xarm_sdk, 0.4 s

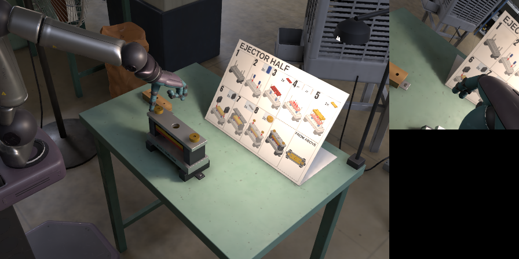R 469 -205 144, 0 0 -100, 100 -6 0, 95, tips 17 -11 123, 24 99 125, 6 99 125, -10 40 66, -21 39 60. Base. Camera -164 -1069 918, 50 58 -64, 76 -65 0
arm.set_servo_cartesian([469.2, -205.3, 144.1, -179.8, 0.0, 86.8])
arm.set_gripper_position(844)
arm.move_thumb(17.0, -11.0, 123.3)
arm.move_index(23.6, 99.4, 125.3)
arm.move_middle(5.8, 99.3, 125.4)
arm.move_ring(-9.6, 40.0, 65.9)
arm.move_little(-21.3, 39.1, 59.6)
base.move(0.0, 0.0, 0.0)

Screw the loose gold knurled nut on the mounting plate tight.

arm.set_servo_cartesian([435.1, -212.4, 147.0, -180.6, -0.7, 86.7])
arm.set_gripper_position(792)
arm.move_thumb(15.3, -5.5, 124.2)
arm.move_index(23.5, 98.9, 125.1)
arm.move_middle(5.7, 99.5, 125.4)
arm.move_ring(-9.6, 40.1, 66.0)
arm.move_little(-21.3, 39.1, 60.0)
